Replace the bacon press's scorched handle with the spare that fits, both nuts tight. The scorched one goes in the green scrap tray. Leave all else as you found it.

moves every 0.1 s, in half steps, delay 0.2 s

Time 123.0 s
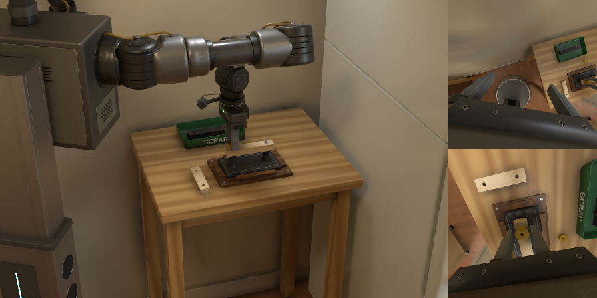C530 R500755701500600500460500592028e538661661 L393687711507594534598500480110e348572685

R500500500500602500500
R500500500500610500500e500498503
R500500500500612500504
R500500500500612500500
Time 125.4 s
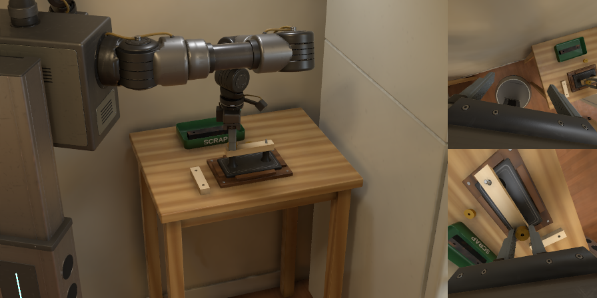C530 R500755701500600500469500405027e538663660 L393686711507594534598500480110e348572685

R498500501500612500500e500500500
R500500500500612500500
R500500500500610500500
R500500500500612500500
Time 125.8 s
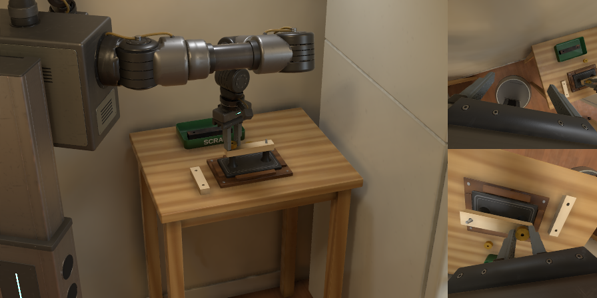C530 R500755701500600500411500455027e538664660 L393686711507594534598500480110e348572685

R500500500500610500500e500500500
R500500500500596500500
R500500500500574500500
R500500500500544500500
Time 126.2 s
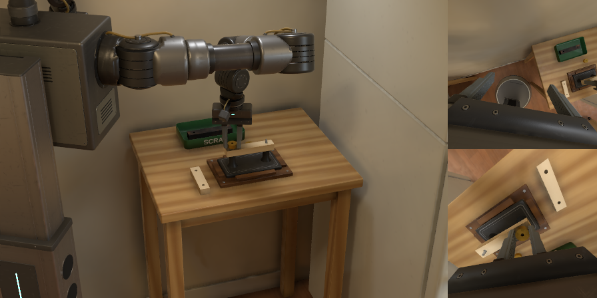C530 R500755701500600500404500528027e538664660 L393687711507594534598500480110e348572685

hold
hold
hold
R500500500500472500510
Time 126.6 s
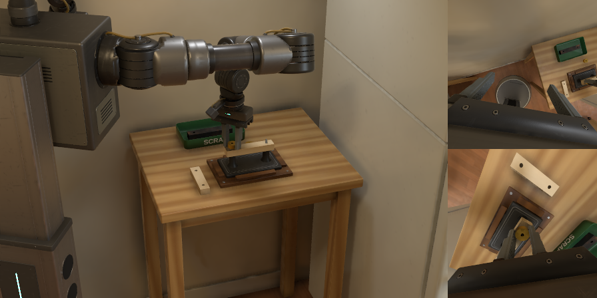C530 R500755701500600500411500546027e538665659 L393687711507594534598500480110e348572685

R500500500500442500508
R500500500500414500500
R500500500500394500500e500492503
R498500501500386500500
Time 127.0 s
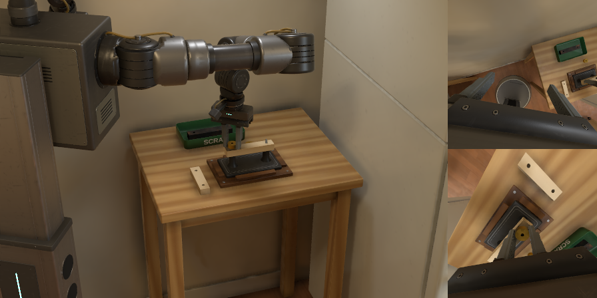C530 R500755701500600500402500520035e538665659 L393687711507594534598500480110e348572685

R498498501500382500500
R498498501500384500500
R500500500500382500500
R500500500500382500500e500494503
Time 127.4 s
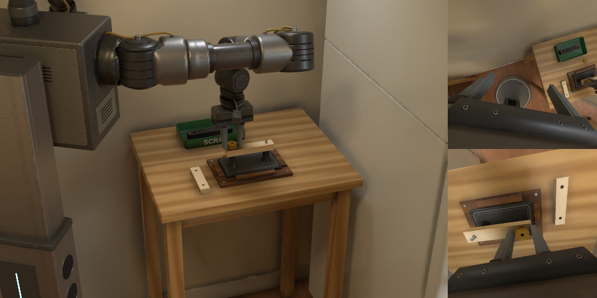C530 R500755701500600500423500436035e538664660 L393687712507594534598500480110e348572685

R500500500500382500500
R500498500502384499500
R499500498500384500500
R499500498500384500500e502494499
